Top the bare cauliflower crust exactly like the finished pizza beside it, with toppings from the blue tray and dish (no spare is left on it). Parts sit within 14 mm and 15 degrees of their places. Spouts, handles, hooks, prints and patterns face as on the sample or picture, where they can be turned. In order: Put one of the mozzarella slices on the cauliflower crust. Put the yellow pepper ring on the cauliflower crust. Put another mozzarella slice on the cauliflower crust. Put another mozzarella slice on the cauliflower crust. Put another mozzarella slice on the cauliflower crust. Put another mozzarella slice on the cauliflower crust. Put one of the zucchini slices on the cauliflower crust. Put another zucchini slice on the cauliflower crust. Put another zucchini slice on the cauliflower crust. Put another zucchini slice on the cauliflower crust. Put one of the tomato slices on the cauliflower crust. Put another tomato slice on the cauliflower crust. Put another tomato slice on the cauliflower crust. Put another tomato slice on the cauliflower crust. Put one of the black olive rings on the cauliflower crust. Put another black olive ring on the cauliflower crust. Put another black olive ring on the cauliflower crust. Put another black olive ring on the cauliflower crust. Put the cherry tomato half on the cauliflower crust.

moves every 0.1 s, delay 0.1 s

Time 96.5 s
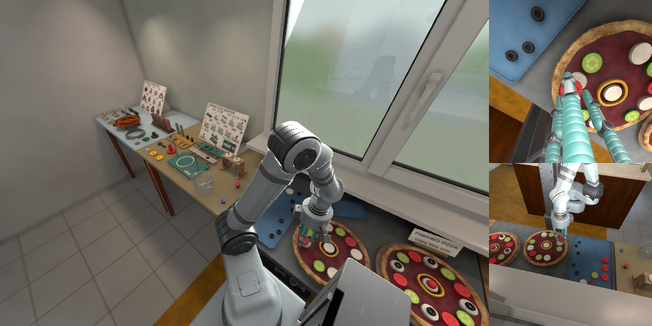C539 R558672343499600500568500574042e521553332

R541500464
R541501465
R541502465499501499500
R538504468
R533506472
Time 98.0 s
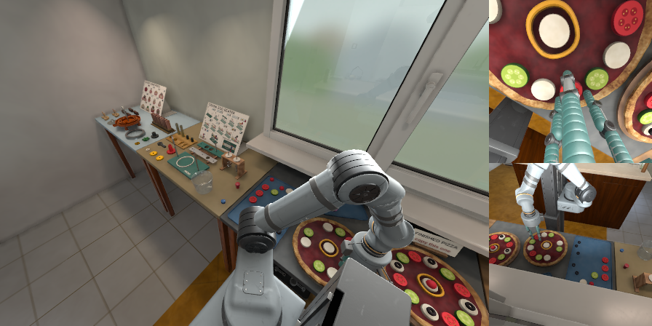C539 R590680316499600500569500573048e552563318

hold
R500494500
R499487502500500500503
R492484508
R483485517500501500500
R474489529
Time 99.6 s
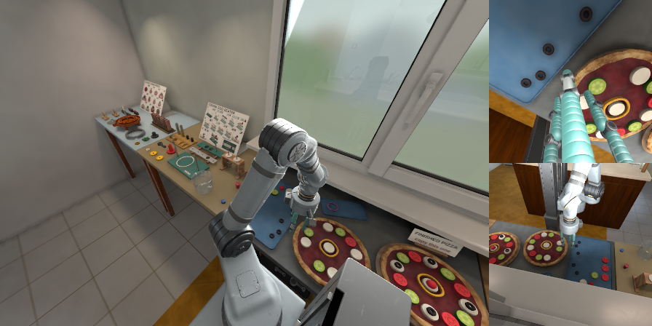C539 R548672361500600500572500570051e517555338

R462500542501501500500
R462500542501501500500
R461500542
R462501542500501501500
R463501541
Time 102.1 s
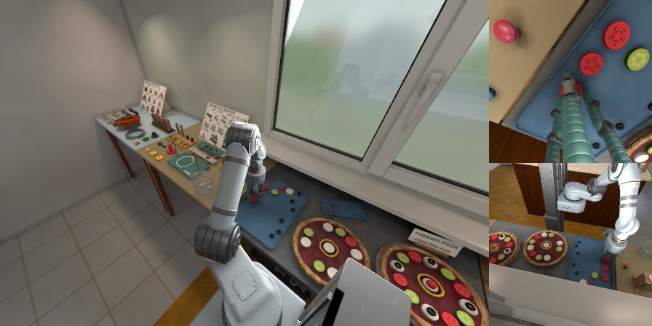C539 R507681406500600501575500566042e494568365

R527477484499509500500
R537484477500511500500
R543491473500513501500
R545496473499515500500
R545500473499516500500
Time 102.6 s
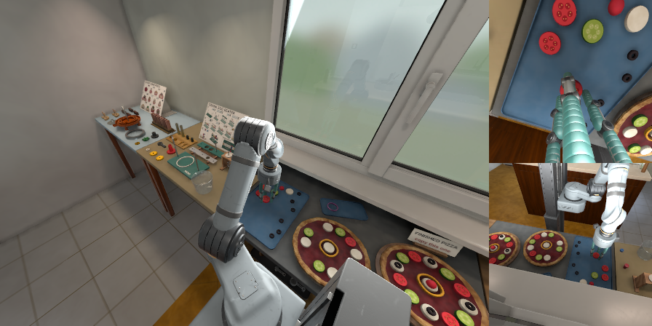C539 R524672395499600501586500551042e501561356

R544501472499517500500e523501488
R545500472499517500500
R544500472499517499500
R545501473500518499500
R545501473500518499500
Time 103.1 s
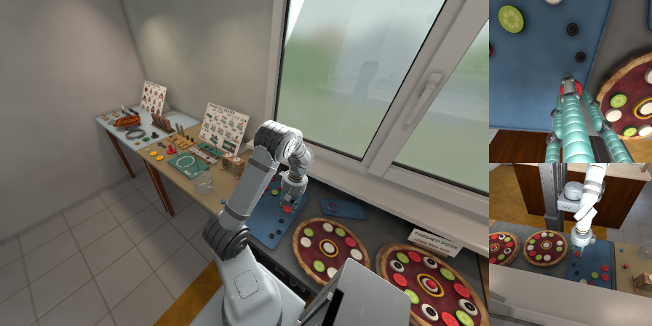C539 R548672381499600500598501521042e515561350

R545501472500516500500
R544502472499514500500
R541504475499513499500
R535505479500511499500
R524508485500508499500
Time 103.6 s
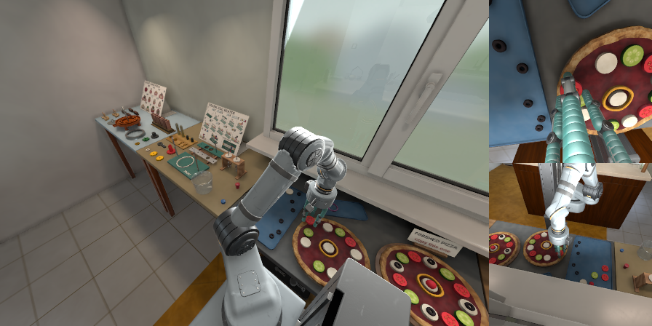C539 R571674367499600500600501493042e531563344

R515511491500506499500
R507512496
R502511499500501500500
R500508500
R500504500500500500510
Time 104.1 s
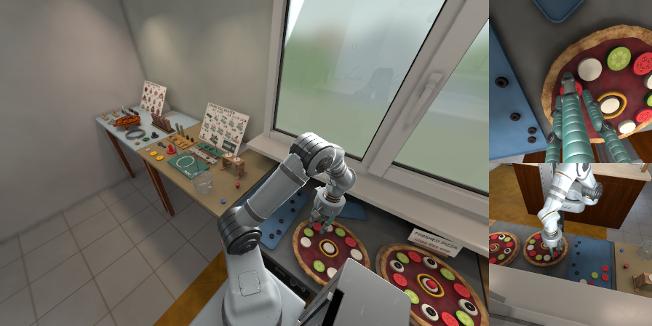C539 R577679363499600500599501486042e538567343

R500502500500500500506
hold
hold
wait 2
R500494500
R499488501500500500503
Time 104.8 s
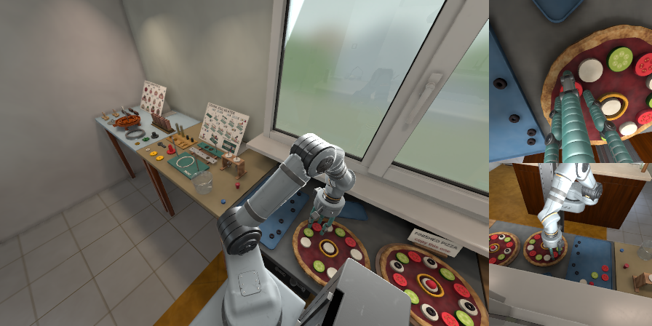C539 R577680363499600500599501486048e538567344

R493485507500498500500
R484485514500496500500
R473489525500494500500
R464493532500492500500
R460497535500489500500
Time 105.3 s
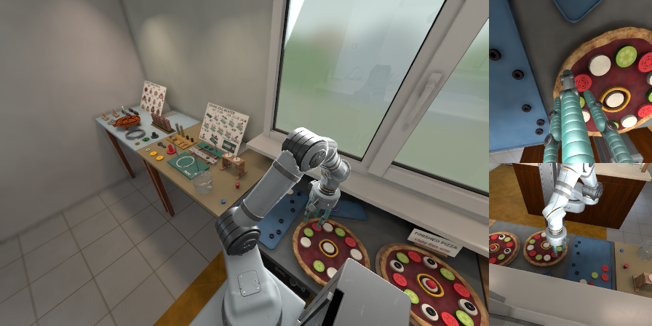C539 R570673369499600500600501491051e531564345

R459498536500487500500
R460499537500486500500
R461500537500485500500
R460501536500485500500
R459500536501485501500
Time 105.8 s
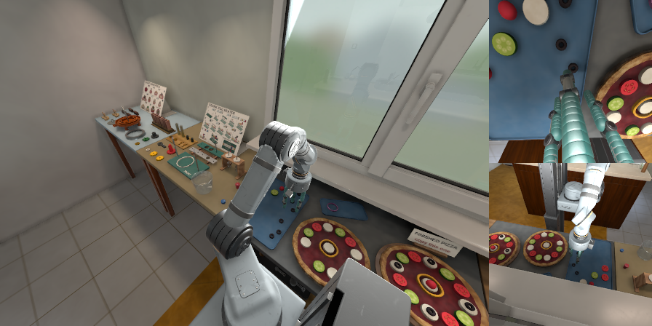C539 R549672388500600499599500515051e517563354

R459500536501485501500
R460501536501486500500
R461504536501487500500
R462507535501489500500
R467512530500491501500
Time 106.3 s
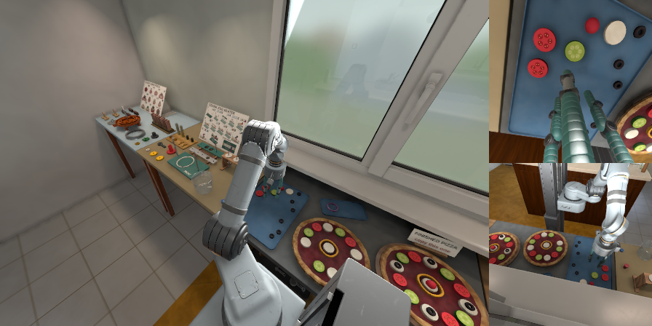C539 R527673407500600500591500541051e506567364

R475516522501494501500
R487516512501497500500
R496513504501499500500
R499507501
hold
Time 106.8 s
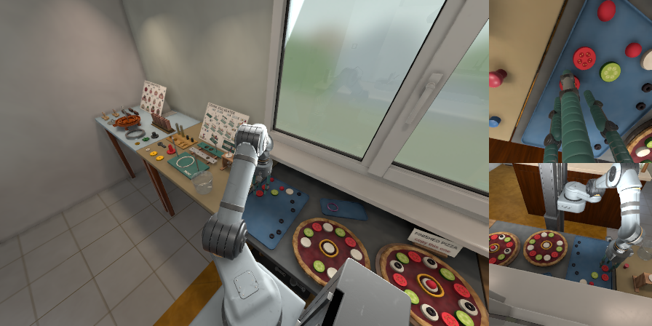C539 R516680417500600500587500550051e501574372

R500500500
hold
R501501500
R500505500
R500509500
R499510500
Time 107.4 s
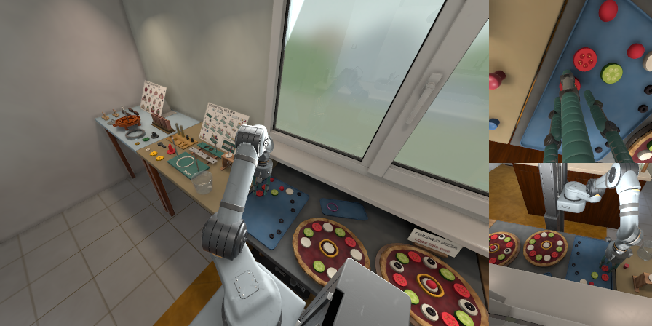C539 R516682418500600500587500550051e501574372

R500508500500500500490
R500504501
R501502500
hold
hold
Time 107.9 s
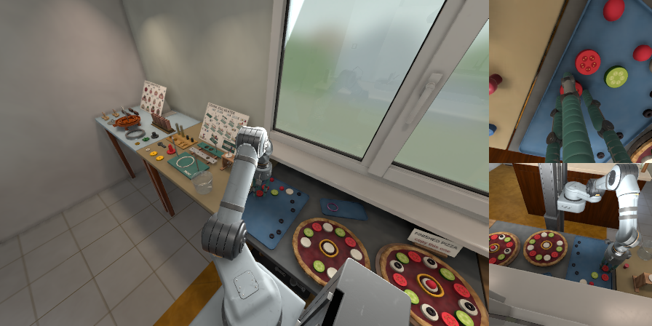C539 R516685418500600500587500550042e501576373

hold
hold
hold
R500494500
R500487499500501500500
